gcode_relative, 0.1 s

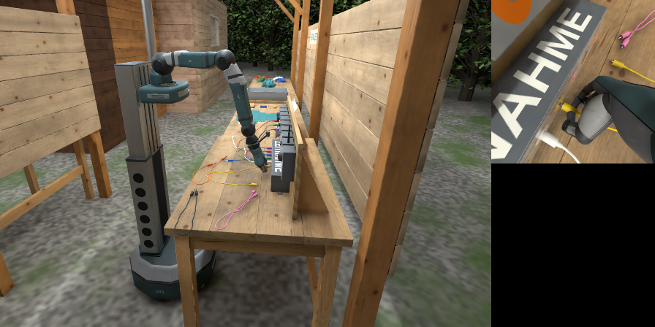R 611 -75 872, 40 53 -74, 3 -82 -57, 2, tips 19 35 106, 19 59 108, 6 45 62. Base. Camera 622 -1512 1509, -8 92 -39, 100 9 1

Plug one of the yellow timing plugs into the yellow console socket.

G91 G1 X0.0 Y0.0 Z0.0 A0.0 B0.0 C0.0 S0.1
M100 (thumb) -0.3 1.6 -1.0
M100 (index) 0.0 -1.0 -0.6
